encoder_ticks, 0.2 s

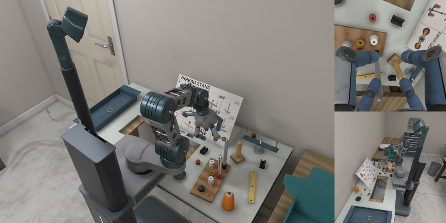R joints 72 -80 -22 144 13 45 22, 365 -182 218, 23 -13 -96, 88 -39 27, 60, tips 0 -40 158, 40 0 157, 0 40 158, -40 0 157. Torso joints 582. Base. Camera -483 -707 1206, 56 52 -65, 64 -76 -7
2872,1132,1794,3688,2199,2561,2295,60,0,-40,158,40,0,157,0,40,158,-40,0,157,582,0,0,2048

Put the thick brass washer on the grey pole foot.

2985,1068,1868,3687,2124,2557,2252,60,0,-40,158,40,0,157,0,40,158,-40,0,157,582,0,0,2048
